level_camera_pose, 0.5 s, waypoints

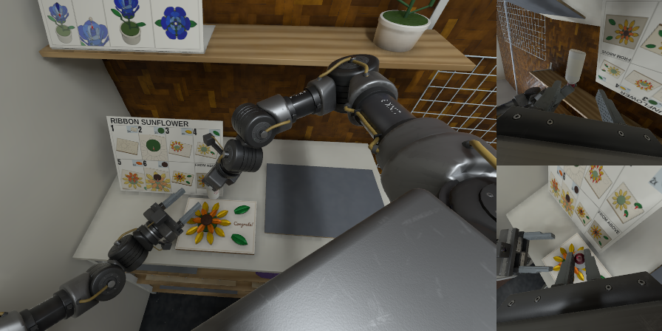R -116 555 394, -50 82 28, 49 -1 87, 19. L -181 596 345, 65 -6 75, -75 1 66, 66. Base. Head -29 51. Camera 775, 0 78 63, 100 0 0
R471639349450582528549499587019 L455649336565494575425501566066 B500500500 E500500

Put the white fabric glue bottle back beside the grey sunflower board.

R501643346451582528549499587011 L445636325566494575425500566066 E501500
